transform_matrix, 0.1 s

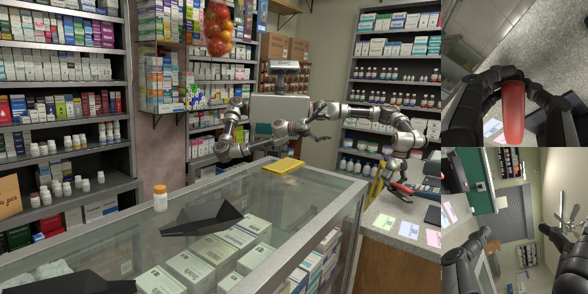R 529 201 1226, 41 90 16, -2 -16 99, 76, tips 0 -48 145, 23 103 129, 0 46 147, -23 103 129. L 457 571 937, 4 -1 -100, -11 99 -1, 22, tips 0 19 144, 23 -6 142, 0 -21 146, -23 -19 146. Base. Camera 1848 -121 1465, -96 -13 -27, -14 99 3
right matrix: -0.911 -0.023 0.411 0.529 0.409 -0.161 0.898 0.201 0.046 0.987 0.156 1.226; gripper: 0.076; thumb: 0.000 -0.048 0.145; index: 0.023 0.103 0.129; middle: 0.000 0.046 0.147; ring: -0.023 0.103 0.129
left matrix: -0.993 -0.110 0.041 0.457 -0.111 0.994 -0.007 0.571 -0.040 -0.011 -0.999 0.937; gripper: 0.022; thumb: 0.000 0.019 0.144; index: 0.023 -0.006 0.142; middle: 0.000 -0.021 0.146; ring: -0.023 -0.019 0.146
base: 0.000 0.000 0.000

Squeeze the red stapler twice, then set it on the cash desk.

right matrix: -0.911 -0.023 0.411 0.529 0.409 -0.162 0.898 0.201 0.046 0.987 0.157 1.226; middle: 0.000 0.046 0.146; ring: -0.023 0.102 0.129
left matrix: -0.991 -0.123 0.049 0.457 -0.123 0.992 -0.005 0.573 -0.048 -0.011 -0.999 0.910; gripper: 0.007; thumb: 0.000 -0.001 0.135; middle: 0.000 -0.004 0.140; ring: -0.023 -0.003 0.139
